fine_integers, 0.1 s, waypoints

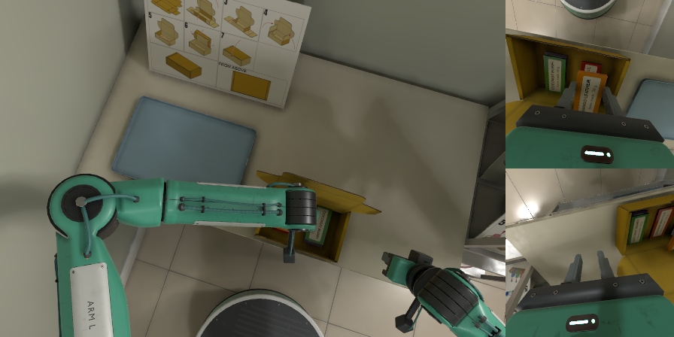R 516 -145 962, 24 10 -96, 0 99 10, 30. L 541 113 913, 1 -1 -100, 1 100 -1, 51. Base. Camera 443 180 1798, 21 6 -98, 30 -95 1
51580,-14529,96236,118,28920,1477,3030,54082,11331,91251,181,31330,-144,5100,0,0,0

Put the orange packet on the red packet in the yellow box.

51601,-14587,96218,41,28784,1415,3030,53926,11436,88468,268,31327,-130,4146,-43,39,1
